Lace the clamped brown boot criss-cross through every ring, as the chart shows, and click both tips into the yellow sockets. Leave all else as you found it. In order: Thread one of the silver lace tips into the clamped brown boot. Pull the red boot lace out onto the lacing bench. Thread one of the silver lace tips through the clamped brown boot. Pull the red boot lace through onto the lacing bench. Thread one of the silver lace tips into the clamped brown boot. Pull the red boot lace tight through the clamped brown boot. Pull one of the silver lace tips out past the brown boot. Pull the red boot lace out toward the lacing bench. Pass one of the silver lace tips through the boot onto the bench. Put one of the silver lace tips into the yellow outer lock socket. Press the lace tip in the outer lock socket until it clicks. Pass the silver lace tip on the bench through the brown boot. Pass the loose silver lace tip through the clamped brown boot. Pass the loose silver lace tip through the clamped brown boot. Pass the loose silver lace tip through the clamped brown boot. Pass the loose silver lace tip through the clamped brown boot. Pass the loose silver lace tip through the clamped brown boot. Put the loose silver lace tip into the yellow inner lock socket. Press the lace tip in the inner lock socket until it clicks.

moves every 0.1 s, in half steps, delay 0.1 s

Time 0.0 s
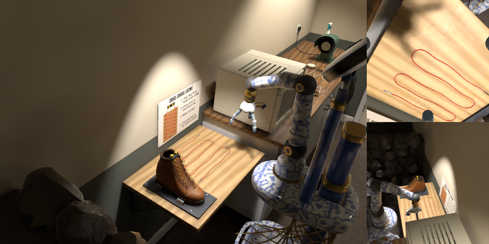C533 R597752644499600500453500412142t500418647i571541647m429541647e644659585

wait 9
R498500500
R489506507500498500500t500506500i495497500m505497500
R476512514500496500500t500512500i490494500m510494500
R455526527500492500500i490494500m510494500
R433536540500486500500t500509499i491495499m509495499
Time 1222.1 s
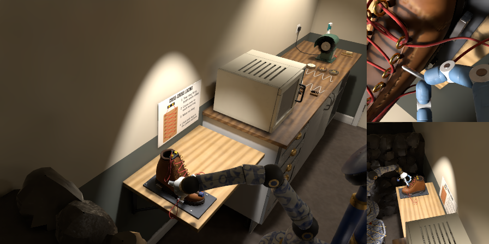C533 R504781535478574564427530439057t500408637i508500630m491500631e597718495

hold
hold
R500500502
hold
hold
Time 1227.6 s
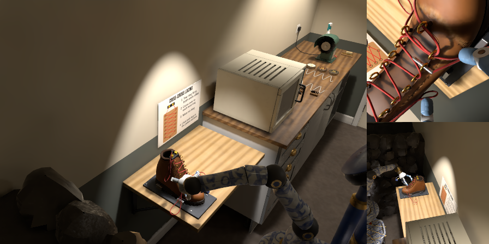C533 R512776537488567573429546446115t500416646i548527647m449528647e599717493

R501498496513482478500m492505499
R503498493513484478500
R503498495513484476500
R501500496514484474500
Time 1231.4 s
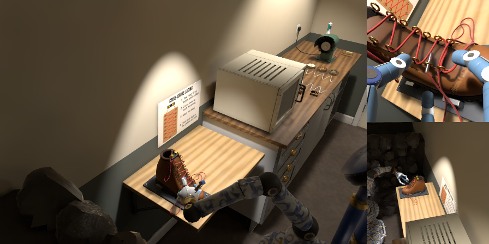C533 R514773532491533594537589473058t500471651i535520650m464520650e593721487

Ri492496499m505498498
Ri492496499m504498498
Ri493496499m504498498
Ri493496499m503498499
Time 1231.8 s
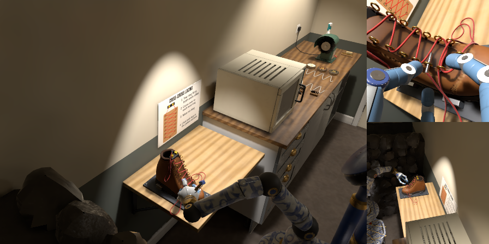C533 R514773532491533594537589473038t500484647i527516649m471517648e593721487

Ri493496499m502499499
Ri494496499
Ri494496499
Ri494496499
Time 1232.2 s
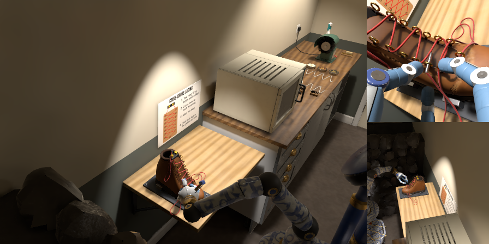C533 R514773532491533594537589473030t500485647i519511648m474515647e593721487

hold
hold
R501500504494496501500
R502500508486494503500
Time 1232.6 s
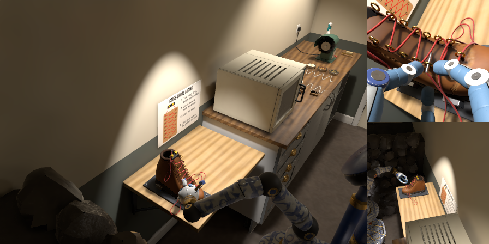C533 R514773532491533594537589473025t500485647i514508647m474515647e593721487

R506498515471488507500
R506498519460482511500
R508496525452476515500
R506498527448472516500
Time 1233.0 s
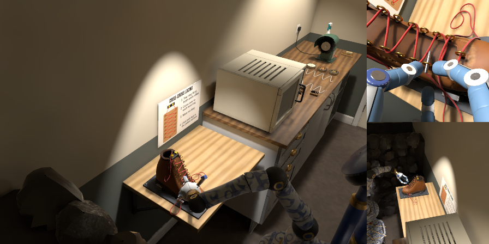C533 R515774534482548586536584460025t500485647i513508647m474515647e601715491

R509498529447472519500
R508500527449472518500
R503502524457476516500
R501506520466480514500
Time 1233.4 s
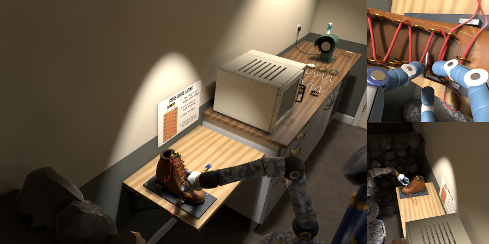C533 R516774539461571558536570439025t500485647i513508647m474515647e618707498

R495510515478486509500
R494512512487490507500
R495508505495494503500
hold
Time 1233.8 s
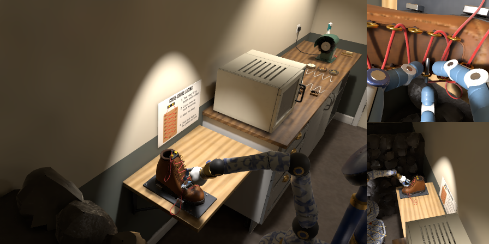C533 R514776542449576541538562432025t500485647i513508647m474515647e623706501

hold
hold
R500502500496502501500
R498502500493506504500
R498504500493506504500
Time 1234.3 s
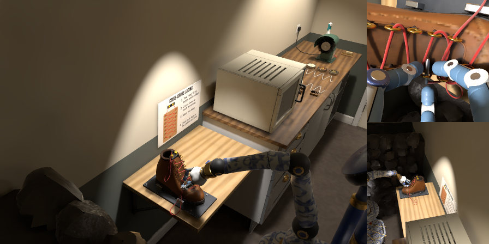C533 R514776542449576539538561431025t500485647i513508647m474515647e623706501

R498504500495504503500
R497504503
Ri500501500
R497502505i501503499
